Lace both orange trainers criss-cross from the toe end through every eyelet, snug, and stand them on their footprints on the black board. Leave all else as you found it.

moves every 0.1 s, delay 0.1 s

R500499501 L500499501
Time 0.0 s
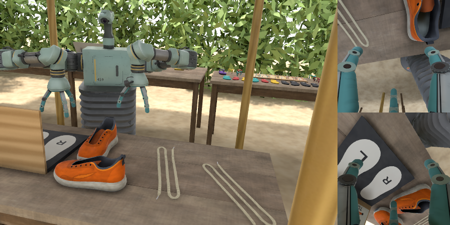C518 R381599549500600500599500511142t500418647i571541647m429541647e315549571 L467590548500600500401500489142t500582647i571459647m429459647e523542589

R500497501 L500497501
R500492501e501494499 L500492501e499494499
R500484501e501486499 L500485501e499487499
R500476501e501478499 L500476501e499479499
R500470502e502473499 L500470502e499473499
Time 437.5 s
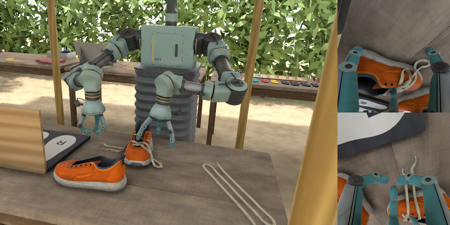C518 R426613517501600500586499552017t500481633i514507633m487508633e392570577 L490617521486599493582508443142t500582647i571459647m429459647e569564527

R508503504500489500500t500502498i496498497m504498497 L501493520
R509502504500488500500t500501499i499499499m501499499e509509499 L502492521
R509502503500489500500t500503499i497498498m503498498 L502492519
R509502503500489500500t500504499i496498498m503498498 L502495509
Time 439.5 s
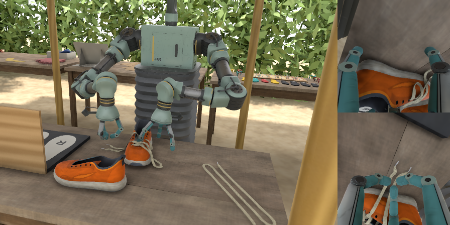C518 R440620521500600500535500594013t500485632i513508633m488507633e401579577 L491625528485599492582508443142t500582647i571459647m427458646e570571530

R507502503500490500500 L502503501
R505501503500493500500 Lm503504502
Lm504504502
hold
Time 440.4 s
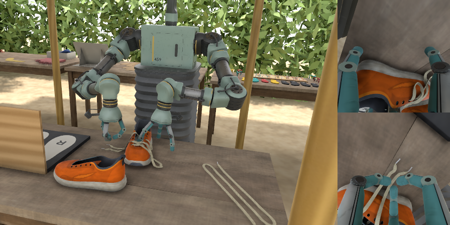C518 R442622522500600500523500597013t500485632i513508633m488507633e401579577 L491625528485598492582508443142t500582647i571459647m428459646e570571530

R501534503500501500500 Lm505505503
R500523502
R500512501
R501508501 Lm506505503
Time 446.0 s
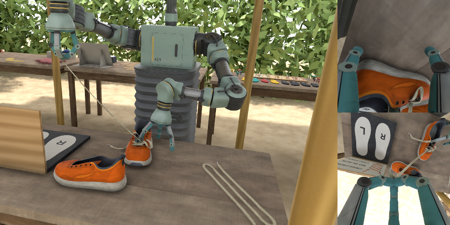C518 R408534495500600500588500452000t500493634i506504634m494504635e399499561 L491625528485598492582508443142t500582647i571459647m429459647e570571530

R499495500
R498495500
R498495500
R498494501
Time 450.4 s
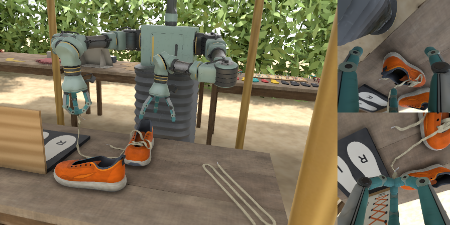C518 R417589503505600502541499409000t500493634i506504634m495503635e385529567 L489601548493600494592504460142t500582647i571459647m429459647e555544518

R554531513502518499500
R557526513502518499500
R558521514502518499500e524514483 L501499501
R560517514501517499500e526514483
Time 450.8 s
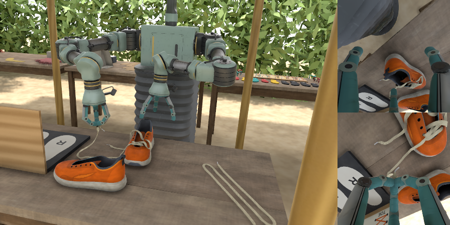C518 R434601507507600502521501402000t500493634i506504634m495503635e390534563 L490601549493600495592504462142t500582647i571459647m429459647e554544518

R555513514501516499500e525510484
R538508510501511499500
hold
hold
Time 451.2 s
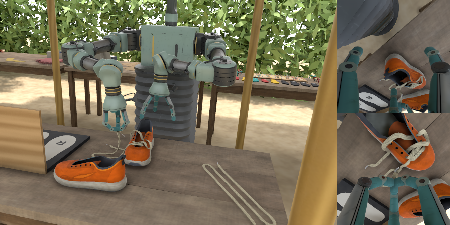C518 R453606511508600502503502400000t500493634i506504634m495503635e398537558 L490601549493600495592504462142t500582647i571459647m429459647e554544518

hold
hold
hold
hold
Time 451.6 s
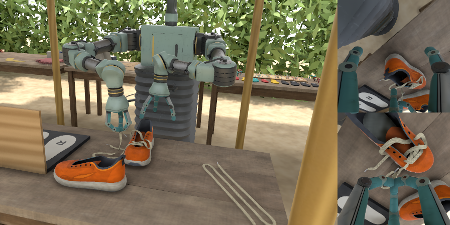C518 R454606511509600503501503400000t500493634i506504634m495503635e398537558 L490601549493600495592504462142t500582647i571459647m429459647e554544518

hold
R500499501
hold
hold
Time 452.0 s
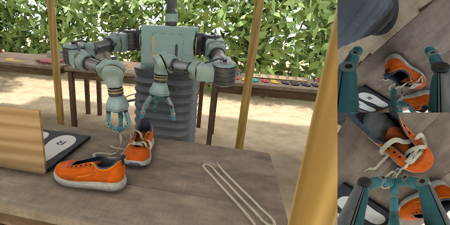C518 R454606511509600503501503400000t500493634i506504634m495503635e398537558 L490601549493600495592504462142t500582647i571459647m429459647e554544518

hold
hold
R502497500500494501500
R504496499500488503500
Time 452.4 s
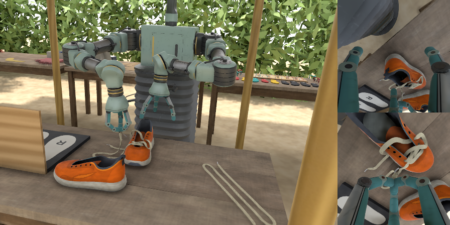C518 R454606511509600503501503400000t500493634i506504634m495503635e398537558 L490601549493600495592504462142t500582647i571459647m429459647e554544518

R506496499500483504500
R507497499500481504500
R508498499501481504500
R509499500501481504500
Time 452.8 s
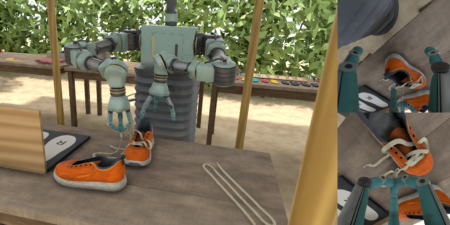C518 R455606510505600504517503402000t500493634i506504634m495503635e401537556 L490601549493600495592504462142t500582647i571459647m429459647e554544518

R510500500501482504500
R511501501501482503500
R511503501502481503500
R511503501502482503500
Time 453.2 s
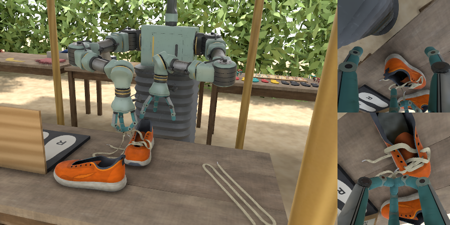C518 R458606510499600506538506408000t500493634i506504634m495503635e406537553 L490601549493600495592504462142t500582647i571459647m429459647e554544518

R508502501501487503500
hold
hold
R500499501500500500500
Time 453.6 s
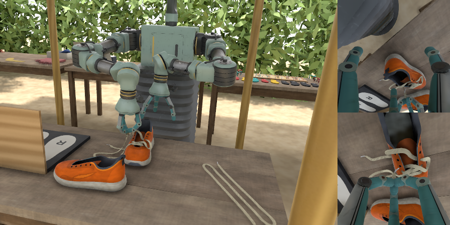C518 R461607510495600507553509415000t500493634i506504634m495503635e410538551 L490601549493600495592504462142t500582647i571459647m429459647e554544518

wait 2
R501499502
R502500502
R502501502
R502501502
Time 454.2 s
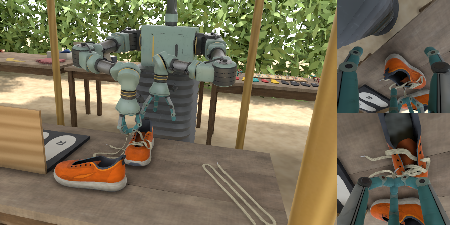C518 R461607510495600507553509415000t500493634i506504634m495503635e410538551 L490601549493600495592504462142t500582647i571459647m429459647e554544518

R502501502
R503501502
R504501502
R504502502
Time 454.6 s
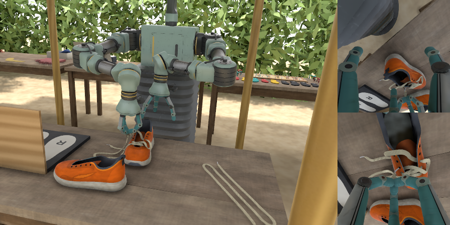C518 R461608510495600507553509415000t500493634i506504634m495503635e411539551 L490601549493600495592504462142t500582647i571459647m429459647e554544518

R504502502
R503502501
R502500501
hold
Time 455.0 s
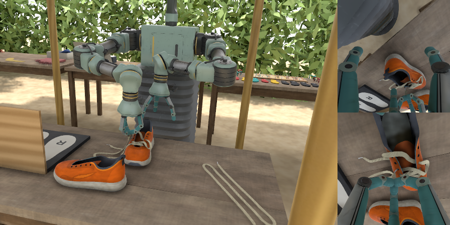C518 R463609510495600507553509415000t500493634i506504634m495503635e412539550 L490601549493600495592504462142t500582647i571459647m429459647e554544518

hold
R501499502 L502504490
L504510479e517517505
L506515470500501500500e523522507
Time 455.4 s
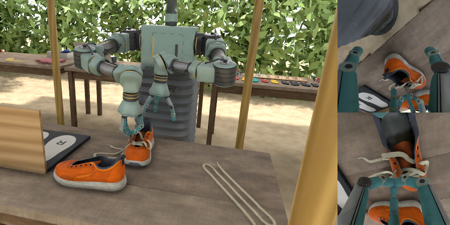C518 R463609510495600507553509415000t500493634i506504634m495503635e412539550 L490601548493600495592504462142t500582647i571459647m429459647e555544518

L507517469e522523508
R501500501499500498500 L505522478499501500500e515525509
R500500502498501496500 L503527490
R499500502498501495500 L501527499
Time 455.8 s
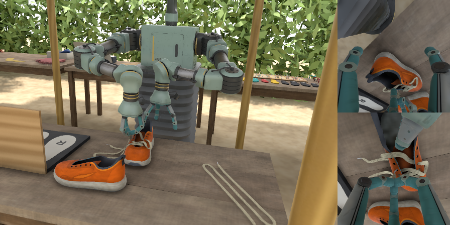C518 R463610510496600507553508415000t500493634i506504634m495503635e412540550 L492608538493600495592504461142t500582647i571459647m429459647e562551521

R499499502498501495500 L500522501
R500500502499501496500 L500518501
R500500502499501497500 L500516501
R501500501499501497500 L500516501
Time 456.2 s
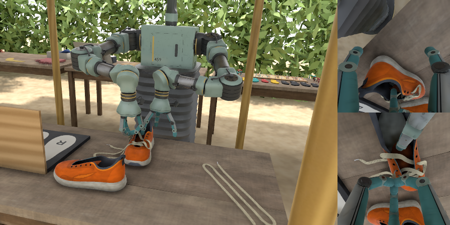C518 R463610511502600505552503414000t500493634i506504634m495503635e409541552 L492616538493600495592504461142t500582647i571459647m429459647e563559523

R501500501498500496500 L500515501
R500501502497501492500 L500512501m499500500
R499502504496502488500 L500509501
R498503504494503484500
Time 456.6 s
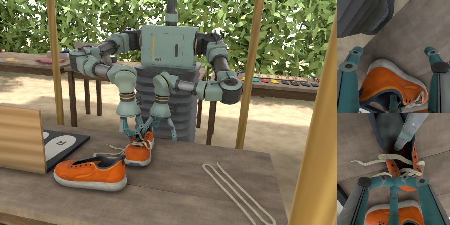C518 R464611511508600503551498414000t500493634i506504634m495503635e406543554 L492621538493600495592504461142t500582647i571459647m429459647e564563525

R498504504494504482500 L500502501m499500500
R498504503494504483500 L500501501
R499503503495503485500 L500500501
R500502503496502490500
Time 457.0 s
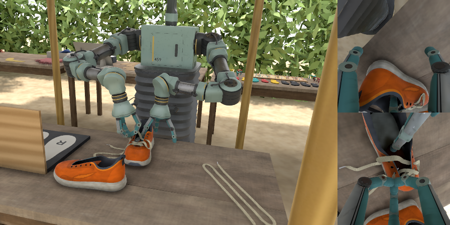C518 R464612511527596495545483413000t500493634i506504634m495503635e397550562 L491622538493600495592504461142t500582647i571459647m429459647e564564526

hold
Lm498500499
hold
hold
hold
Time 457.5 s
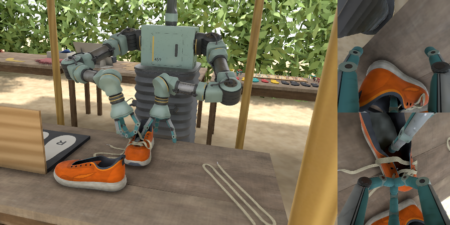C518 R464613512533594492543477413000t500493634i506504634m495503635e394554566 L491622538493600495592504461142t500582647i571459647m429459647e564564526

R501500502
R502501502
R503503502
R504503502
R503503502e504507500
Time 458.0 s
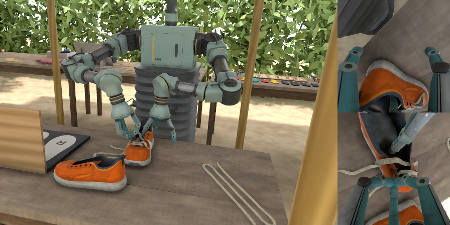C518 R464614512533594492543477413000t500493634i506504634m495503635e394554566 L491622538493600495592504461142t500582647i571459647m429459646e564564526

R503502503
R502501502
L500498501
R501499501 L500494501
